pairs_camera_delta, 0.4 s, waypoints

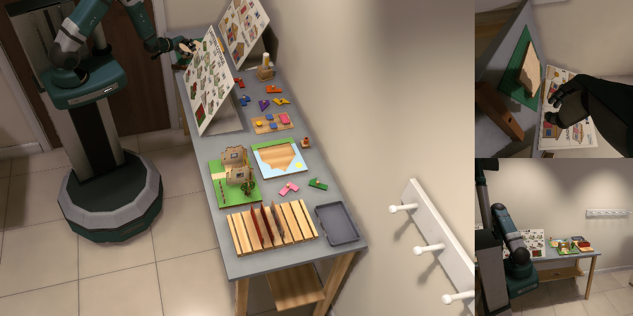R -225 -518 2034, 71 42 56, 19 -89 42, 18, tips 12 34 123, 21 67 125, 5 68 125. Base. Camera 2072, 1 -65 -76

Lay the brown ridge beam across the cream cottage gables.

position x=+0 y=+0 z=+0 grip=+1 thumb thumb_x=+0 thumb_y=+0 thumb_z=+0 index index_x=-1 index_y=+1 index_z=+0 middle middle_x=+0 middle_y=+0 middle_z=-1 | base forward=+42 left=+2 turn_left=+4.6
